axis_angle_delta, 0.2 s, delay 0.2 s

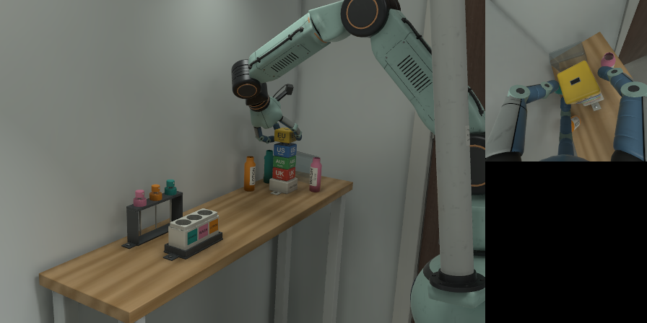R 568 -60 166, 21 -71 -67, -63 43 -65, 53, tips 0 -22 145, 55 30 147, -17 9 146. Camera -473 1055 480, 70 -66 -25, -68 -73 3

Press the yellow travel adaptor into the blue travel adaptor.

position: 0.0 0.0 0.0; rotation: 0.27 -0.86 0.44 0.1; gripper: 6.7; thumb: 0.0 -0.3 0.2; index: 0.9 0.7 0.0; middle: -0.5 0.3 0.0
